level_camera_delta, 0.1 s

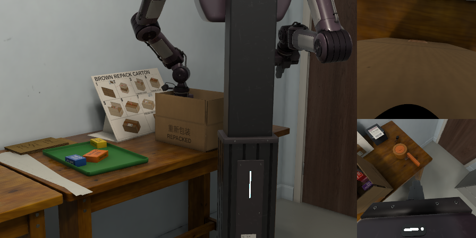R 400 236 1944, -4 78 62, 99 -6 13, 0. L 10 452 2024, -1 100 0, 67 0 74, 53. Base. Camera 520, 0 21 98, 100 0 0

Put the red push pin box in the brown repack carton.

R499500502500500500500 L499504500499500500533 B500500500
